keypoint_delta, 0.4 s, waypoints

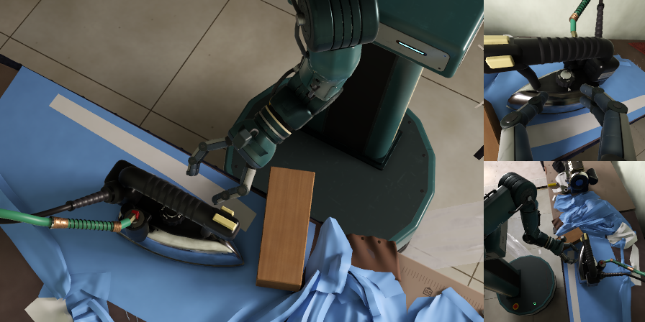R -37 1171 512, -73 46 -51, -64 -19 74, 44, tips 0 -30 122, 10 29 123, -10 29 123. Camera 2045, 1 90 43, 100 -2 0

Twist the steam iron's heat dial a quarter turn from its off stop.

R455524469504501496498499503t500500500i500500500m500500500
